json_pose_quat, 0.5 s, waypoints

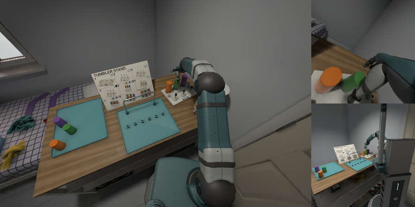R 781 158 143, -2 1 -100, 98 18 -2, 64, tips 15 -9 124, 15 98 125, 6 43 74. Base. Camera 14 187 765, 59 12 -79, 20 -98 0
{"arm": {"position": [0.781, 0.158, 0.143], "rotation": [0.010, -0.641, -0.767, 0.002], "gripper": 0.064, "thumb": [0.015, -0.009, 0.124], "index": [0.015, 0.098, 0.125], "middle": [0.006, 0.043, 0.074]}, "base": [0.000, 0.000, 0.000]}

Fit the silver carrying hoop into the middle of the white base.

{"arm": {"position": [0.704, 0.228, 0.163], "rotation": [0.042, -0.606, -0.794, 0.030], "gripper": 0.031, "thumb": [0.016, 0.014, 0.108], "index": [0.017, 0.072, 0.108], "middle": [0.007, 0.043, 0.075]}}
